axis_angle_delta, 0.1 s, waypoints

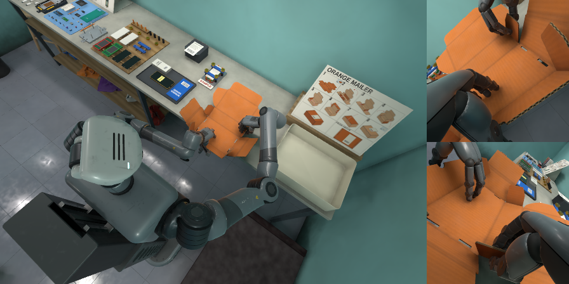R 636 -136 846, -6 0 -100, 0 100 0, 3, tips 17 39 122, 24 57 123, 6 60 124, -14 61 121. L 461 -10 818, 1 0 -100, -100 -2 -1, 96, tips 17 13 122, 29 -106 123, 6 -107 124, -18 -107 121. Base. Camera 55 -236 1775, 41 19 -89, 59 -80 10

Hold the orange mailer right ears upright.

right position: 0.2 0.1 -0.1; rotation: 0.19 0.98 -0.08 0.2; gripper: 0.0; thumb: 0.1 1.2 -0.4; index: 0.0 -0.7 -0.2; middle: 0.0 -0.4 -0.1; ring: 0.0 -0.4 -0.1
left position: 0.0 0.1 -0.9; rotation: -0.03 0.96 -0.29 2.0; gripper: 9.5; index: 0.0 0.0 -0.1; middle: 0.0 -0.3 0.0; ring: 0.0 0.0 0.0
base: 0.0 0.0 0.0
